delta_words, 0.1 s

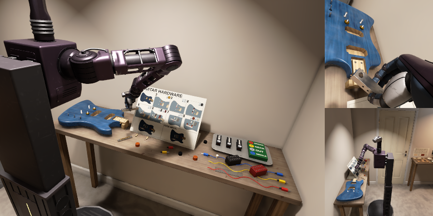R -163 488 968, 0 100 0, -51 -1 86, 14, tips 12 25 104, 20 51 105, 5 51 106, -9 36 47, -18 35 43. Base. Camera 657, 3 44 90, 100 -7 0

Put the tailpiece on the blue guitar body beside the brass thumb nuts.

R left 1 close 13t500512496i499494498m500493497r500500500l500500500 B500500570
